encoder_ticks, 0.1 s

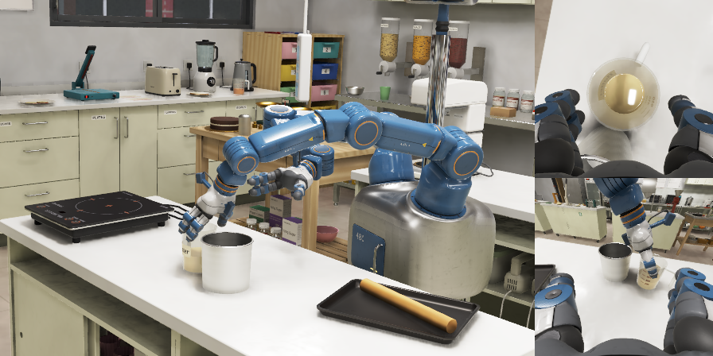R joints 32 75 61 131 4 -65 6, 507 73 191, 84 49 -23, 50 -86 0, 115, tips 0 -72 116, 15 70 118, -15 70 118. L joints -1 68 -5 41 12 58 22, 706 97 119, 24 -42 -88, -87 -49 0, 104, tips 0 65 116, 15 -61 118, -15 -62 118. Torso joints 177. Camera 1317 1858 650, -39 -89 -21, -92 39 4
2414,2907,2747,3544,2096,1308,2116,115,0,-72,116,15,70,118,-15,70,118,2034,2825,1990,2514,2185,2703,2293,104,0,65,116,15,-61,118,-15,-62,118,177

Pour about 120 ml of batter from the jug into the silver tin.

2414,2907,2747,3544,2096,1308,2116,115,0,-72,116,15,70,118,-15,70,118,2037,2871,1992,2479,2186,2692,2292,98,0,59,117,15,-58,118,-15,-58,118,177
